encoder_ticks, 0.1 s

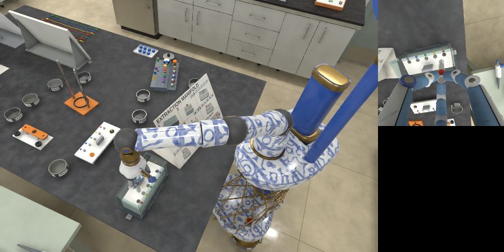R joints -10 57 -50 48 40 87 -16, 663 -95 1062, 1 -1 -100, 99 -16 1, 10, tips 0 -12 146, 11 7 146, -11 7 146. Torso joints 577. Base. Camera 748 359 1924, -35 -52 -78, -85 52 4
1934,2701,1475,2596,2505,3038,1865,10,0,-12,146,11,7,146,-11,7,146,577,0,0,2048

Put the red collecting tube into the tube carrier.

1933,2700,1474,2599,2505,3036,1865,0,0,-2,140,-5,0,136,4,0,137,577,12,1,2048
